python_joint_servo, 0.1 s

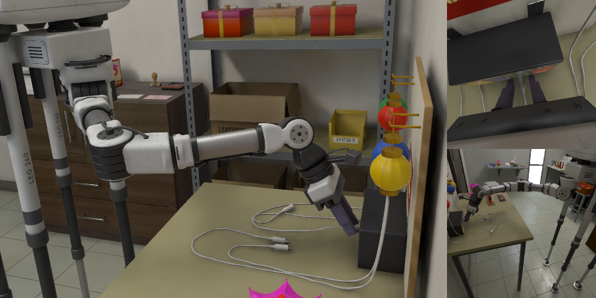R joints 41 84 -86 83 -112 66 -150, 939 29 855, 50 12 -86, 24 -97 0, 30. Torso joints 585. Base. Camera 1207 -816 1341, -53 78 -34, 84 55 -5
arm.servo_j([0.718, 1.459, -1.493, 1.444, -1.954, 1.153, -2.615])
arm.gripper.move(0.030)
torso.move(0.585)
base.move(0.000, 0.000, 0.000)

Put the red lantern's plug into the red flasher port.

arm.servo_j([0.753, 1.478, -1.482, 1.513, -1.937, 1.180, -2.596])
